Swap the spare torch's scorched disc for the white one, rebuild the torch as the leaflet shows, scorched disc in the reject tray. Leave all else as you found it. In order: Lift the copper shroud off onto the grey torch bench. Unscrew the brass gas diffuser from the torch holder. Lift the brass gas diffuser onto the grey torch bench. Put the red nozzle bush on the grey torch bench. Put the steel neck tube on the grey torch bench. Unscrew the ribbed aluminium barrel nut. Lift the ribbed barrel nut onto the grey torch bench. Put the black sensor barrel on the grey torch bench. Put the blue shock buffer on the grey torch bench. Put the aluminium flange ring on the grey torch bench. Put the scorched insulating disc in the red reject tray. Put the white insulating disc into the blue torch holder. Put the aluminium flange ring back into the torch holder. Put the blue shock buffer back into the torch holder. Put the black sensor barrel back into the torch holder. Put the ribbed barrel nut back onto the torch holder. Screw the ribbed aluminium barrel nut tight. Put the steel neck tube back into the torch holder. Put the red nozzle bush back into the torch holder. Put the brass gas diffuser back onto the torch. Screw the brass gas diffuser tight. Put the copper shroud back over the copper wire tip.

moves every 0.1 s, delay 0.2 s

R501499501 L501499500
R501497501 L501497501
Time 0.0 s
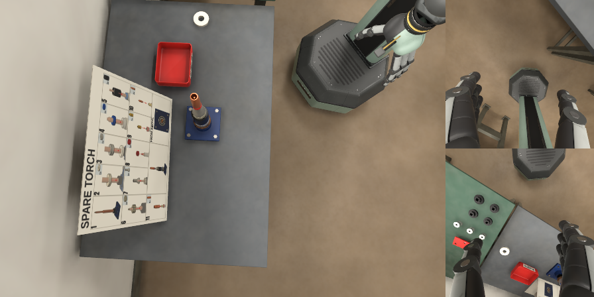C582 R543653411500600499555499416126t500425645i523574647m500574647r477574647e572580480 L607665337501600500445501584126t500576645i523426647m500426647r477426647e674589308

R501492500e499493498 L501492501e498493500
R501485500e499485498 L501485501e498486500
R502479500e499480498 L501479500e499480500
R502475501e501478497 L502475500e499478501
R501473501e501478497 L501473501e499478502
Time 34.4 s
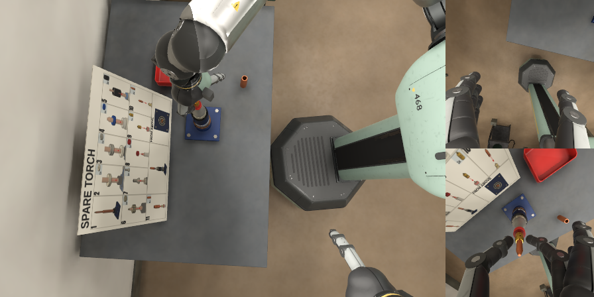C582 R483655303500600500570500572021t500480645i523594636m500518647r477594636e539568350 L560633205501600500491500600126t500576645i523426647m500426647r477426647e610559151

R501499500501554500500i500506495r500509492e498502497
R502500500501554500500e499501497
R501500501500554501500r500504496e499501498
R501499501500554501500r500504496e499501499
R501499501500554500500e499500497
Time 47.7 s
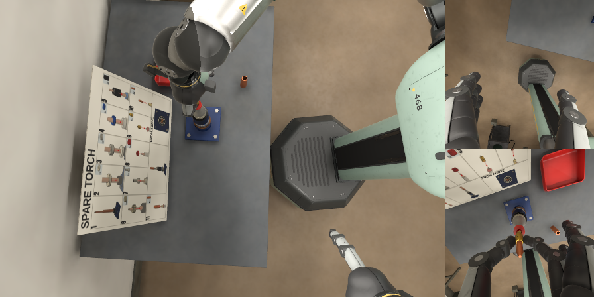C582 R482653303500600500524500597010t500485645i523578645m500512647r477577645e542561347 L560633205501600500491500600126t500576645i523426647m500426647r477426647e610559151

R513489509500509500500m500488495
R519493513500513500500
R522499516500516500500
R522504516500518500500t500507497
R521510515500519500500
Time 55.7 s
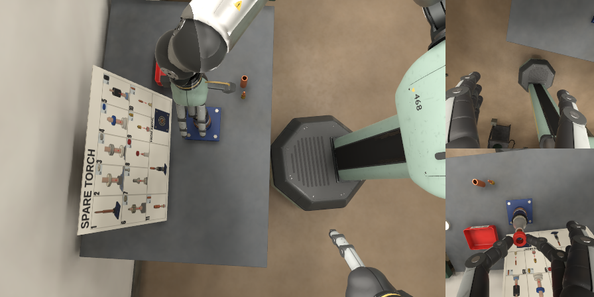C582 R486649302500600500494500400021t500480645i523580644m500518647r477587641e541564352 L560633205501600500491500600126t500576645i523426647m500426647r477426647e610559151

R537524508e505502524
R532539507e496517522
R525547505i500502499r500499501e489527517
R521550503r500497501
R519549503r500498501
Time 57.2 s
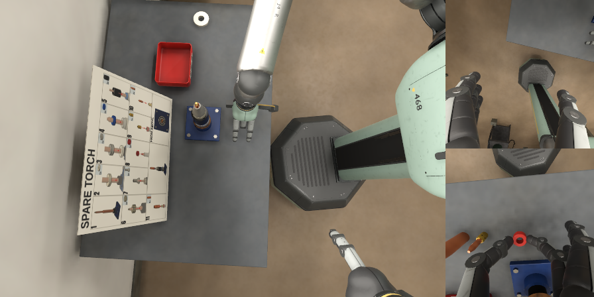C582 R517712308501600500494500400021t500480645i523582643m500518647r477584643e532596364 L560633205501600500491500600126t500576645i523426647m500426647r477426647e610559151

Rt500499500m500501500
Rt500499500
Rt500499500m500501500
Rt500498500
Rt500494500i500501499m500505500r500501499
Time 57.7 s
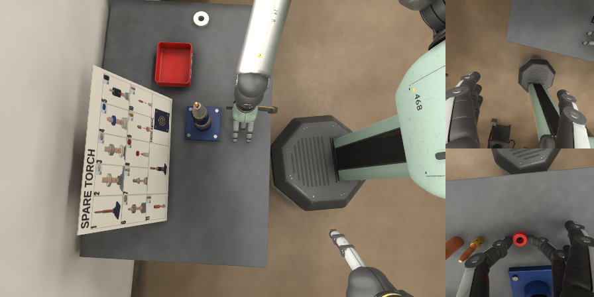C582 R517713308500600500494500400024t500479645i523582643m500520647r477584643e532596364 L560633205501600500491500600126t500576645i523426647m500426647r477426647e610559151

R501499501500499500500i500511494r500510494
Ri500516490r500513491
R501499500i500516490r500513491
Ri500511492r500510492
Ri500507495m500500499r500507494
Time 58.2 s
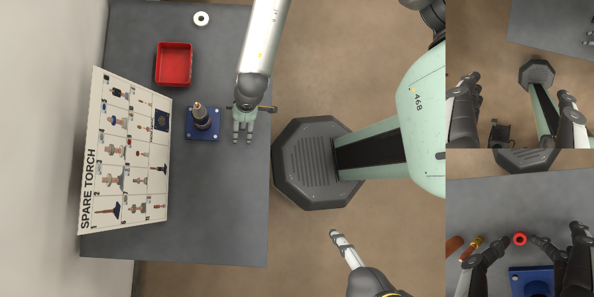C582 R517713308500600500495500400034t500473645i523593637m500525647r477593637e532596364 L560633205501600500491500600126t500576645i523426647m500426647r477426647e610559151

R501498501r500505496
R500494501i500502498
R499487500t500503499m500498500
R495476499i500502498m500497500
R490466498t500506498i500500499m500492498r500497503
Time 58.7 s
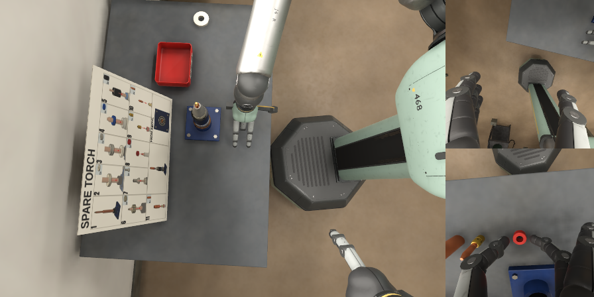C582 R517712308500600500495500400034t500473645i523601631m500525646r477602629e533594365 L560633205501600500491500600126t500576645i523426647m500426647r477426647e610559151

R484460497t500502500i500502498m500498500r500500499
R479457496t500502500m500497500r500499500
R477457495t500499501m500502501r500501499
R477457495i500503498
R477457495i500504496r500503498e504477488
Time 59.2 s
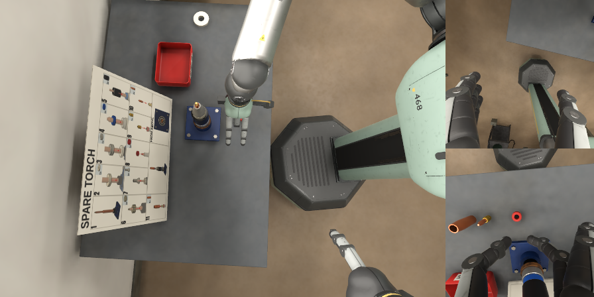C582 R508692306500600500495500400026t500477644i523599632m500520646r477599632e535583365 L560633205501600500491500600126t500576645i523426647m500426647r477426647e610559151

R477458495i500503497r500504497e504478486
R476459495r500502498e504480484
R475463496500501500500e502485482
R472477498r500501499e498493479
R470492499t500502500m500499500e495500478
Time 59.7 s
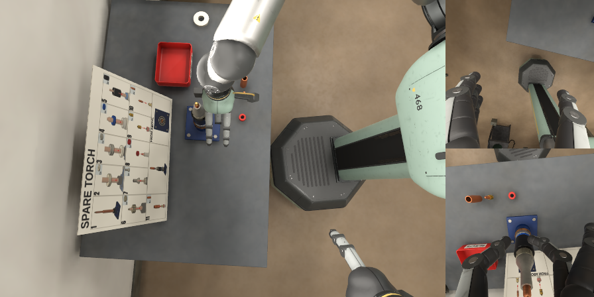C582 R495669303500600500495500400028t500476645i523602629m500521646r477602630e538572358 L560633205501600500491500600126t500576645i523426647m500426647r477426647e610559151

R477502501t500505500m500496500r500502498
R486504502t500505500
R495503501t500505500m500496500
R500500501500500501500t500505500m500496500
Rt500501500m500496500
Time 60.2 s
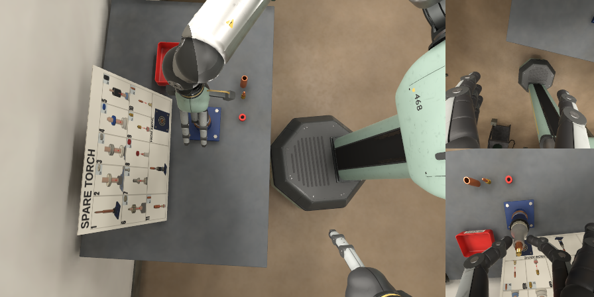C582 R482666302501600500494500400021t500480645i523602629m500518646r477600631e536573350 L560633205501600500491500600126t500576645i523426647m500426647r477426647e610559151

Rt500499500m500496500
Rt500502499m500498499
Rt500506498i500498502m500494498r500501499
Rt500510497i500494505m500490496r500498502
Rt500510496m500489495r500495504
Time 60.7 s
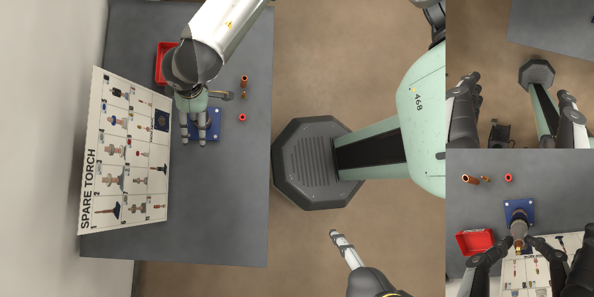C582 R482666302500600500494500400016t500481645i523602629m500515646r477600632e536573350 L560633205501600500491500600126t500576645i523426647m500426647r477426647e610559151

Rt500510497i500494505m500488496r500493505
Ri500494505r500493505
R502498501t500509497i500493505m500489496r500493505
R502493501t500508497i500493505r500493504
R501485500i500493504m500490496r500493504
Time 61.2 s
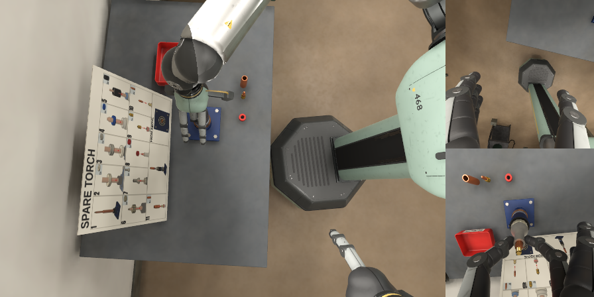C582 R482666302500600500494500400014t500483645i523593637m500515646r477591638e536573351 L560633205501600500491500600126t500576645i523426647m500426647r477426647e610559151

R501471500i500493504
R501458500t500507497i500494504r500495503
R502451500i500494503r500495503e514473488
R504450500t500507498m500490496e517469484
R512460498i500498501r500498501e515476491
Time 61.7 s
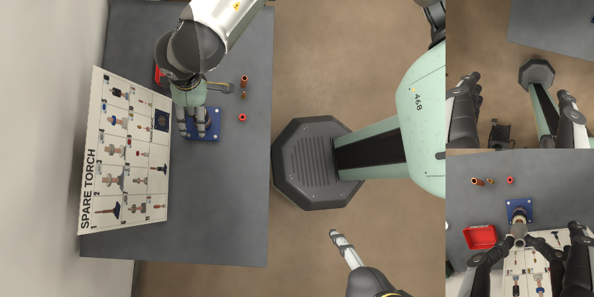C582 R482649302500600500494500400015t500483645i523584643m500515646r477583643e541563349 L560633205501600500491500600126t500576645i523426647m500426647r477426647e610559151

R521474495i500497501e509487503
R530496494
R536515492
R533532493
R526542494
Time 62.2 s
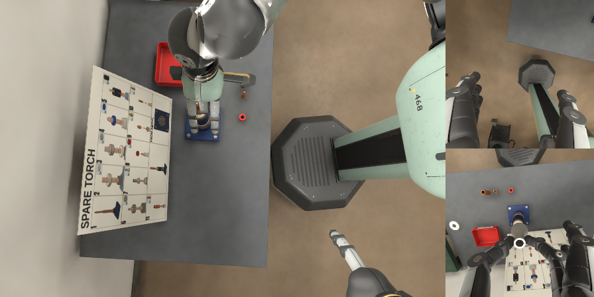C582 R495641299500600500494500400015t500483645i523579645m500515646r477580644e546557353 L560633205501600500491500600126t500576645i523426647m500426647r477426647e610559151

R520546495
R517549496e487523503
R516549497e488522500
R517549497
R516547496
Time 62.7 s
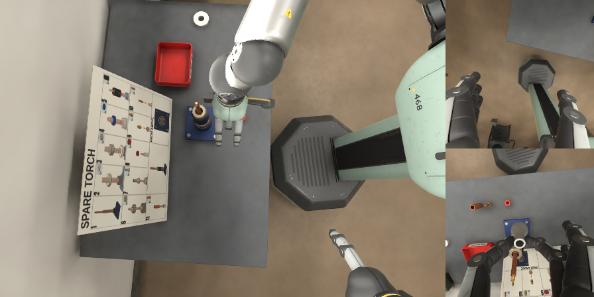C582 R506667296500600500494500400015t500483645i523578645m500515646r477580644e539569357 L560633205501600500491500600126t500576645i523426647m500426647r477426647e610559151

R516548497
R516549497e488528493
R515547496e490525491
R512543497
R508535499
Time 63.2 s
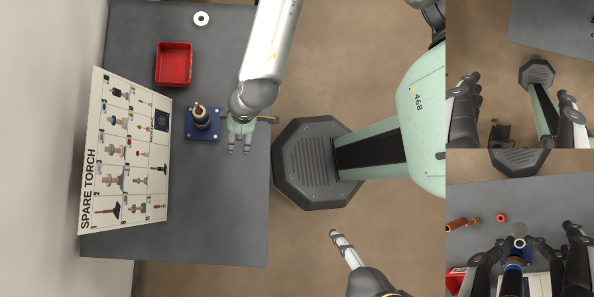C582 R514694293500600500494500400015t500483645i523578645m500515646r477580644e532584354 L560633205501600500491500600126t500576645i523426647m500426647r477426647e610559151

R504524501
R502514500t500505498i500499500m500493497r500499500
Rt500502499i500499500m500498499r500499500
Rt500499500i500501500m500501500r500501500
Ri500501500r500501500
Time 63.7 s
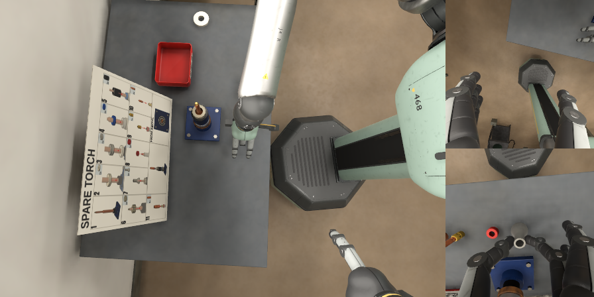C582 R516706293500600500494500400015t500483645i523577645m500515646r477579645e530592352 L560633205501600500491500600126t500576645i523426647m500426647r477426647e610559151

Rt500499500
Rt500499500m500501500
Rt500497500m500503500
Rt500494500i500508496m500506500r500507496
Rt500495500i500514492m500505500r500512493
Rt500497500i500516490m500503500r500512492
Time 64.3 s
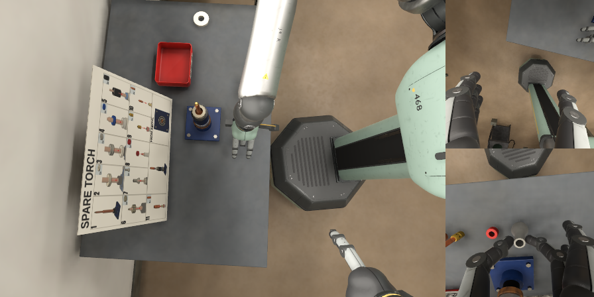C582 R516706293500600500494500400021t500480645i523579645m500518647r477581644e530592352 L560633205501600500491500600126t500576645i523426647m500426647r477426647e610559151

Ri500513491r500511493
R501498501i500511492r500508493
R500493501i500508494r500509492
R500486501500501500500t500499500i500505496m500501500r500507494
R498481501500506500500t500495500m500505500
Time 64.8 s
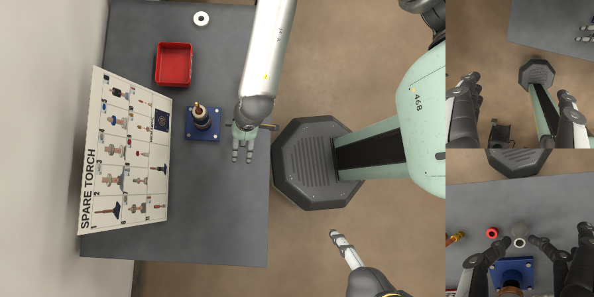C582 R516705293500600500494500400028t500476645i523599632m500522647r477596634e530591352 L560633205501600500491500600126t500576645i523426647m500426647r477426647e610559151

R495478501500510500500t500492500m500508500
R492481502500514500500t500491500i500501499m500509500
R490484501500517500500
R490486501500518500500e501495498
R490486501500518500500e501495499
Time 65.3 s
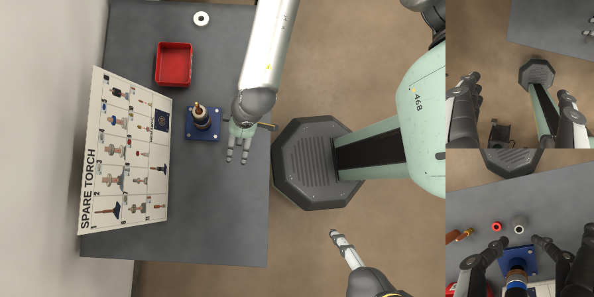C582 R513696293500600500477500403043t500469645i523602630m500530647r477602629e532587355 L560633205501600500491500600126t500576645i523426647m500426647r477426647e610559151

R491486501500518500500e501496500
R490486501500518501500
R490486501500518501500
R490486502500518500500
R491486502500517500500
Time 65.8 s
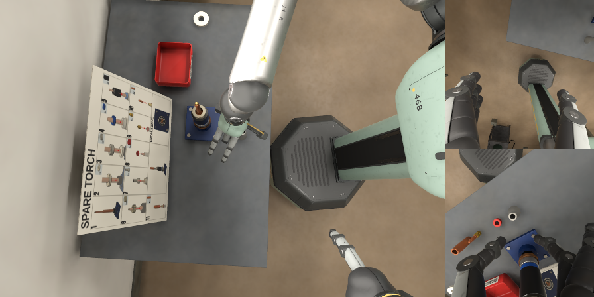C582 R507688293500600500445500416048t500467645i523602629m500532647r477602629e532585355 L560633205501600500491500600126t500576645i523426647m500426647r477426647e610559151

R491486501500518500500
R491486501500518500500
R490486502501518500500
R490486501500517500500e501494496
R490486501500517500500
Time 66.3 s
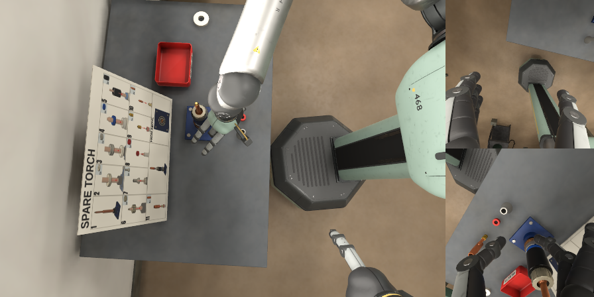C582 R501681294500600500420500440048t500467645i523602629m500532647r477602629e533584355 L560633205501600500491500600126t500576645i523426647m500426647r477426647e610559151

R490487501500518500500e501492493
R490489501500518500500e502490492
R489490501500517501500e501494492
R487493502500518501500e499500492
R486496502500518500500
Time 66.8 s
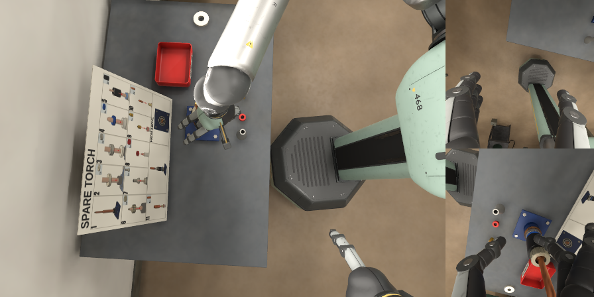C582 R495674294500600500405500470048t500467645i523602629m500532647r477602629e534579352 L560633205501600500491500600126t500576645i523426647m500426647r477426647e610559151

R485498502500517500500
R484499501500518500500
R484499502500518500500
R485500503500517501500
R488502505500515501500
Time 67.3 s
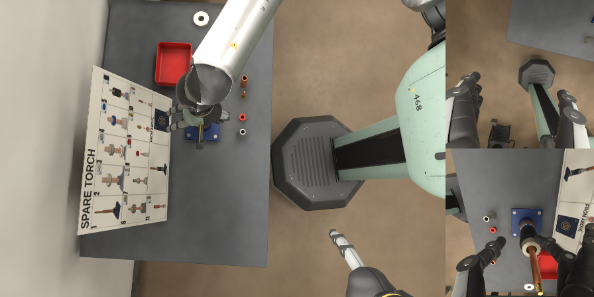C582 R486673294501600500400501504048t500467645i523602629m500532647r477602629e532582348 L560633205501600500491500600126t500576645i523426647m500426647r477426647e610559151

R494506512500512500500
R499510520500508500500t500503500m500498500
R502510520500504501500t500506500m500494500
R504507515t500509500m500491500
R503503508t500506500m500490500
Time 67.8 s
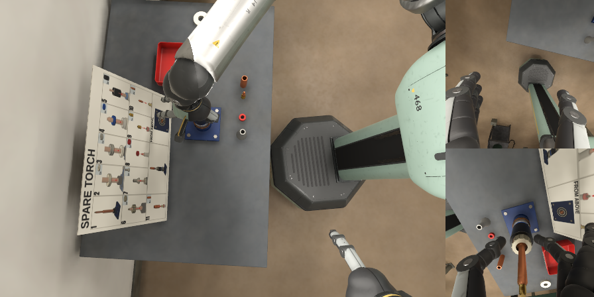C582 R481676300500600500404500527047t500467645i523602629m500531647r477602629e532586352 L560633205501600500491500600126t500576645i523426647m500426647r477426647e610560151

Rt500506500m500495500
Rt500505498m500494498
Rt500514495i500496504m500481493r500496504
Rt500522491i500494505m500469486r500494505
Rt500525490i500494505m500466484r500494505
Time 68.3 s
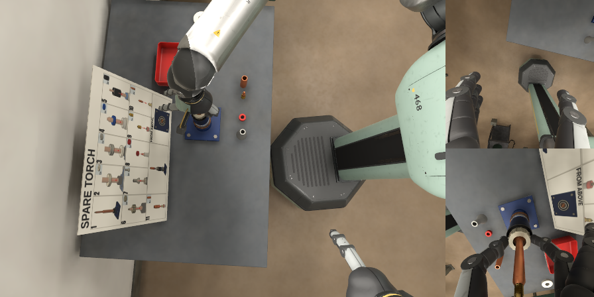C582 R482678303500600500404500527034t500473645i523602629m500525647r477602629e532586354 L560633205501600500491500600126t500576645i523426647m500426647r477426647e610560151

Ri500494505m500466484r500494505
Ri500494505r500494505
Ri500493505r500493505
Rr500494504
R501498501500496500500
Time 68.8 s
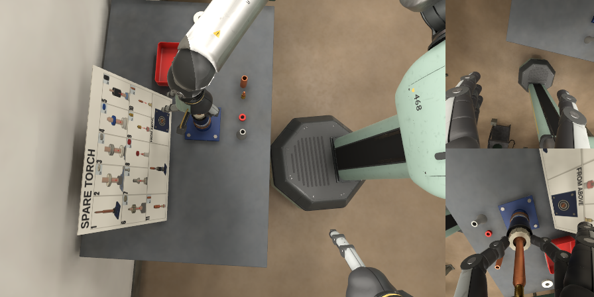C582 R482678303500600500404500527031t500475645i523594636m500523646r477594636e532586353 L560633205501600500491500600126t500576645i523426647m500426647r477426647e610559151

R501499501500477500500i500495503r500495503e501492494
R501499501500457500500i500495503r500495503
R501498501500447500500
R501499501499445499500i500496502r500496502e502488492
R500499500499445499500
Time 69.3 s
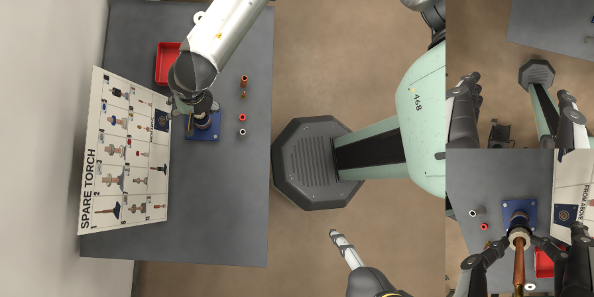C582 R482678303500600500401500484031t500474645i523586642m500523646r477586642e533582352 L560633205501600500491500600126t500576645i523426647m500426647r477426647e610559151

R501498500500445500500
R501498500500445500500i500497501r500497501e501496495
R501499500499445500500e499502499
R501499500499445500500i500497501r500497501
R501499500500445500500i500497501r500497501e499501497
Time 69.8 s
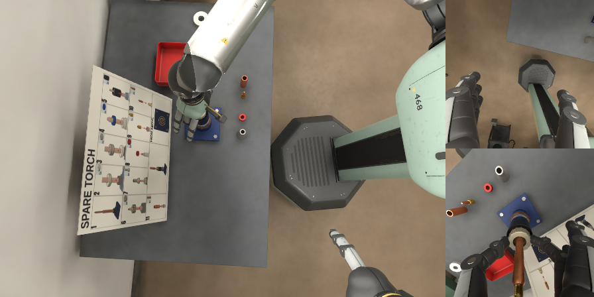C582 R482678303500600500464500407031t500474645i523581644m500523646r477581644e534578350 L560633205501600500491500600126t500576645i523426647m500426647r477426647e610559151

R501498500500446500500e498504498
R501498500500446499500
R501499500500446499500e500501497
R501498500499446500500
R501498500499444500500e499502500
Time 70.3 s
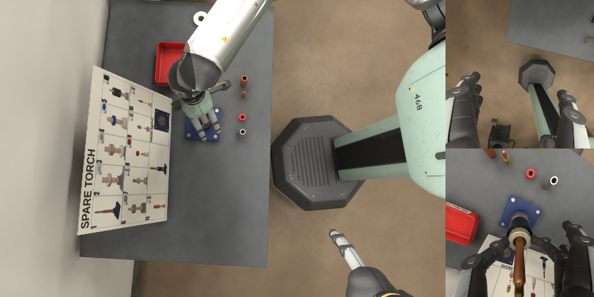C582 R483678303500600500562500421031t500475645i523578645m500523646r477578645e534578350 L560633205501600500491500600126t500576645i523426647m500426647r477426647e610559151

R502499500500445500500e498505500
R502499500500445500500
R502499500499445499500e500500498
R502498500499445499500e498504499
R502498501500445500500
